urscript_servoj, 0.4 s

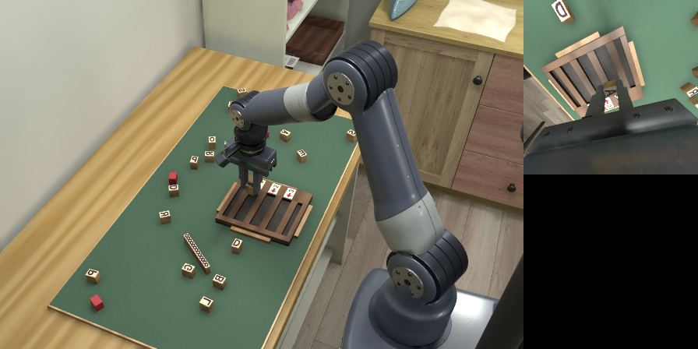R joints 27 38 87 0 55 -106, 472 -210 88, 1 0 -100, 98 -19 1, 23. Torso joints 528. Base. Camera 141 713 1079, 22 -68 -70, -95 -32 1
servoj([0.4705, 0.6668, 1.5106, -0.0012, 0.9571, -1.8517])
rq_move(202)
set_torso([0.528])
set_base([0.000, 0.000, 0.0000])

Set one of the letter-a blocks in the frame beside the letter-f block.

servoj([0.4888, 0.7012, 1.5187, -0.0045, 0.9211, -1.9588])
rq_move(233)
